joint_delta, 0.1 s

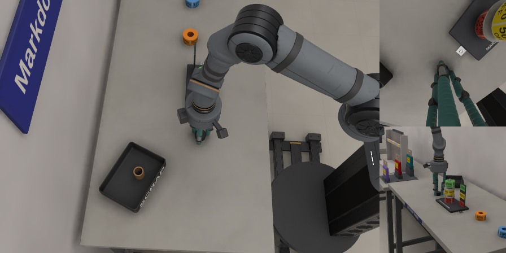R joints -18 36 63 104 -4 15 -13, 551 -60 837, 0 0 -100, -14 -99 0, 34. Torso joints 876. Camera 580 433 1902, 1 -44 -90, -100 -5 2

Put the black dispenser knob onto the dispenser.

R502498494504499502490492
